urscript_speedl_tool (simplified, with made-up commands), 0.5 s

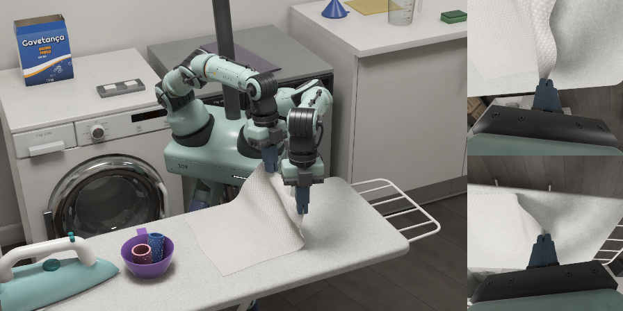R 70 1003 1700, 9 98 -16, 79 2 61, 2. L 136 1006 1509, 0 100 -10, 100 1 8, 2. Camera 2002, -1 49 87, 100 3 0

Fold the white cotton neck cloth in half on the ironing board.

right: speedl(in_tool([0.024, -0.113, -0.020, 0.04, 0.00, 0.66]), a=5)
right: rq_move(255)
left: speedl(in_tool([-0.024, -0.108, -0.014, 0.07, -0.17, -0.64]), a=5)
left: rq_move(255)
